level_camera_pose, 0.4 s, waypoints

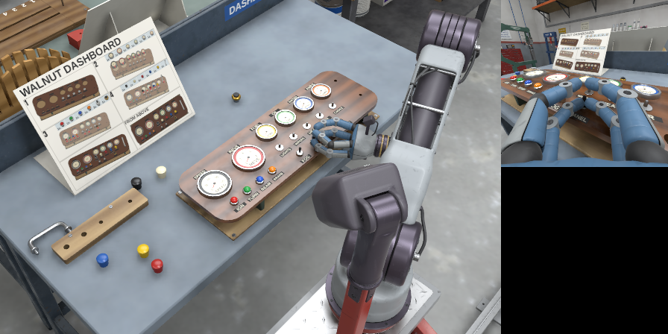R 169 1085 1088, -97 0 24, 24 0 97, 4, tips 18 -11 145, 18 9 144, -18 7 146, -18 -8 146. Base. Camera 1184, 0 74 67, 100 0 0
R542771522403500524524500597004t500500500i500500500m500500500r500500500 B500500500

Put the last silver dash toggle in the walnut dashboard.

R542771523403501523523501597000t500516491i500477487m500473484r500528483
